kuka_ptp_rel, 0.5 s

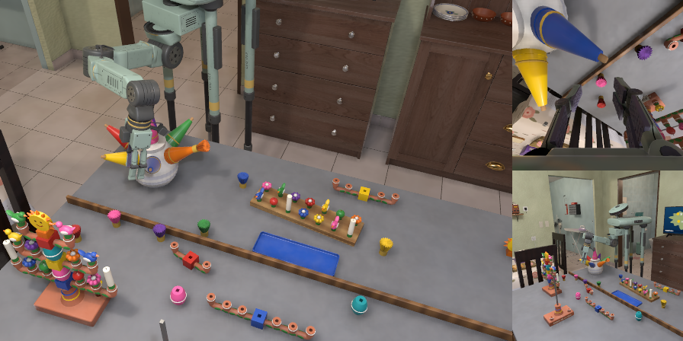R joints -6 108 -85 72 -89 102 -81, 717 391 195, 24 -9 -97, 37 93 0, 53. Torso joints 610. Base. Camera 1292 1284 1085, -60 -45 -66, -63 78 3

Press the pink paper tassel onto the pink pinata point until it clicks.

PTP_REL {A1 4.83, A2 -7.31, A3 -3.19, A4 -0.70, A5 -5.02, A6 -11.54, A7 -23.66}
